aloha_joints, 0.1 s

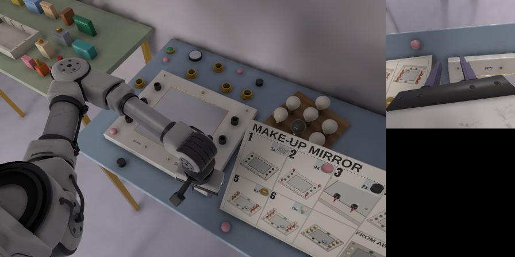R joints -45 86 99 142 100 88 74, 507 -131 75, 1 0 -100, -15 99 0, 44. Torso joints 668. Base. Camera 291 -287 787, 44 33 -83, 53 -85 -6
[-0.788, 1.494, 1.721, 2.481, 1.746, 1.541, 1.291, 0.40, 0.668, 0.000, 0.000, 0.000]

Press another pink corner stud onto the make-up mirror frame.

[-0.611, 1.463, 1.735, 2.446, 1.776, 1.552, 1.207, 0.40, 0.668, 0.000, 0.000, 0.000]
